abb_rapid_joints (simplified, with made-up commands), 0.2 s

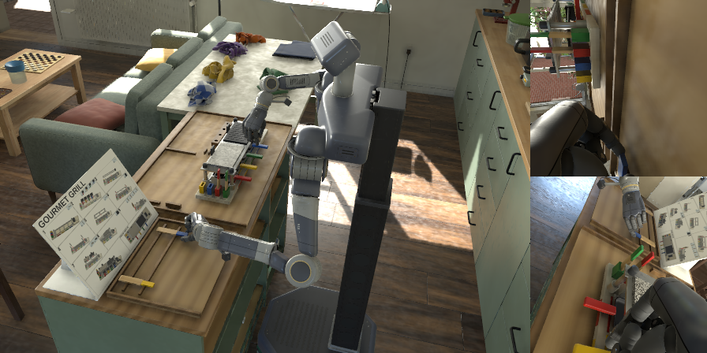R joints 82 85 -92 114 112 -64 -49, 361 -222 161, 0 0 -100, 26 96 0, 0, tips 21 44 80, 18 45 123, 6 43 75, -10 40 66, -23 39 59. L joints 97 39 -102 97 89 -47 -124, 482 225 24, 77 -6 -64, 3 100 -5, 11, tips 15 -29 124, 15 -65 125, 6 -44 74, -10 -40 66, -21 -39 59. Torso joints 609. Base. Camera -85 1356 1154, 20 -79 -58, -96 -27 3
T_ROB_R: MoveAbsJ [82.4,85.2,-91.6,114.0,111.9,-64.5,-49.2], v10, fine, tool0;
T_ROB_R: g_MoveTo 0.0;
T_ROB_R: Set_thumb [21.0,43.7,80.4];
T_ROB_R: Set_index [17.7,45.0,123.5];
T_ROB_R: Set_middle [6.0,43.2,74.7];
T_ROB_R: Set_ring [-10.0,40.3,66.4];
T_ROB_R: Set_little [-22.5,38.7,59.4];
T_ROB_L: MoveAbsJ [96.8,38.5,-101.7,96.8,89.2,-47.1,-124.2], v10, fine, tool0;
T_ROB_L: g_MoveTo 10.7;
T_ROB_L: Set_thumb [15.2,-28.6,123.9];
T_ROB_L: Set_index [15.4,-65.0,125.1];
T_ROB_L: Set_middle [6.0,-43.6,73.6];
T_ROB_L: Set_ring [-9.9,-39.8,65.5];
T_ROB_L: Set_little [-21.5,-38.5,59.3];
Set_torso [608.6];
Set_base [0.0,0.0,0.0];

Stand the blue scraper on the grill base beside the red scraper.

T_ROB_R: Set_thumb [21.5,43.8,79.8];
T_ROB_R: Set_index [16.9,47.6,124.1];
T_ROB_R: Set_middle [6.0,43.2,74.6];
T_ROB_R: Set_ring [-10.1,40.2,66.7];
T_ROB_R: Set_little [-22.7,39.2,59.2];
T_ROB_L: MoveAbsJ [96.8,38.6,-101.7,96.8,89.2,-47.1,-124.1], v10, fine, tool0;
T_ROB_L: g_MoveTo 10.2;
T_ROB_L: Set_thumb [15.2,-30.6,123.9];
T_ROB_L: Set_index [15.4,-62.0,125.1];
T_ROB_L: Set_middle [5.7,-43.7,74.1];
T_ROB_L: Set_ring [-10.0,-40.4,66.5];
T_ROB_L: Set_little [-21.3,-38.4,59.6];
Set_base [0.0,-0.1,0.0];
